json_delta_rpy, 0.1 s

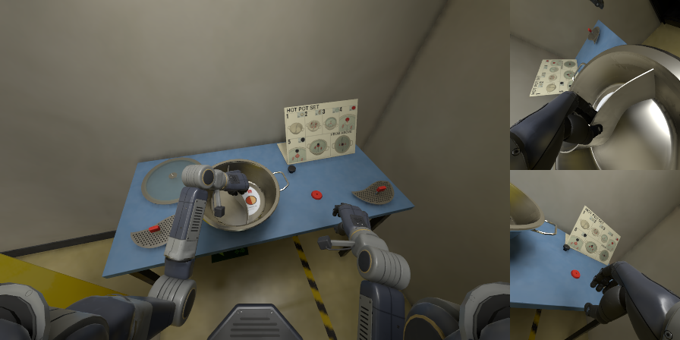R 392 -272 941, 34 -7 -94, 92 -18 34, 30, tips 15 24 125, 21 70 125, 4 69 125, -12 70 122, -28 72 109. L 522 68 921, 30 13 -94, -36 93 1, 0, tips 16 -41 124, 21 -55 126, 5 -51 125, -13 -47 121, -27 -50 109. Base. Head 0 47. Camera 113 0 1490, 68 0 -73, 0 -100 0

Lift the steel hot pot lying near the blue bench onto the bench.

{"right": {"grip": 0.31}, "left": {"position": {"x": 18.3, "y": -5.7, "z": -11.3}, "rotation": {"roll": 0.0, "pitch": -0.1, "yaw": -0.8}}}
